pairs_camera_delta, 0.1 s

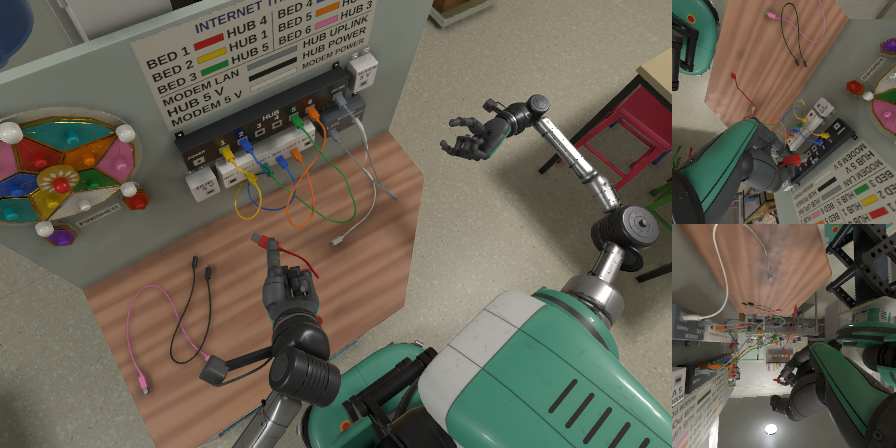R 248 -196 939, -84 -11 -54, -33 88 34, 17, tips 15 24 125, 15 70 126, 7 43 74, -10 40 66, -21 39 60. L -95 39 650, -19 -91 38, 10 -40 -91, 1, tips 15 -35 123, 16 -56 125, 7 -45 63, -10 -43 55, -22 -42 51. Base. Camera 1099, 9 -39 -92

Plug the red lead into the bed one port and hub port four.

R: position x=+0 y=+0 z=+0 grip=-1 thumb thumb_x=+0 thumb_y=+0 thumb_z=+0 index index_x=+0 index_y=+0 index_z=+0 middle middle_x=+0 middle_y=+0 middle_z=+0 ring ring_x=+0 ring_y=-1 ring_z=-1 little little_x=+0 little_y=+0 little_z=+0 | L: position x=+2 y=-15 z=-24 rotation rx=-0.9 ry=+4.1 rz=+9.6 grip=-1 thumb thumb_x=+4 thumb_y=-27 thumb_z=-12 index index_x=+5 index_y=+25 index_z=-13 middle middle_x=+0 middle_y=+0 middle_z=+0 ring ring_x=+0 ring_y=+0 ring_z=+0 little little_x=+0 little_y=+0 little_z=+0 | base forward=+0 left=+0 turn_left=+0.0
